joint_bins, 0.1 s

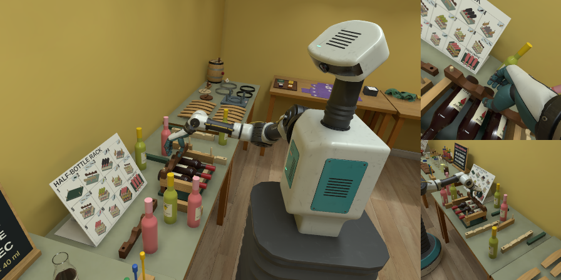R joints 11 53 81 63 -57 -2, 479 -531 167, 3 18 -98, 100 -9 1, 34, tips 15 22 124, 21 72 126, 4 71 125, -12 71 122, -27 73 109. Torso joints 441. Base. Camera 276 620 902, 2 -88 -48, -100 -7 7

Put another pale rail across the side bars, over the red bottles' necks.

131 125 130 115 123 145 91 128 128 128 128 128 128 128 128 128 128 128 128 128 128 128 128 128 128 128
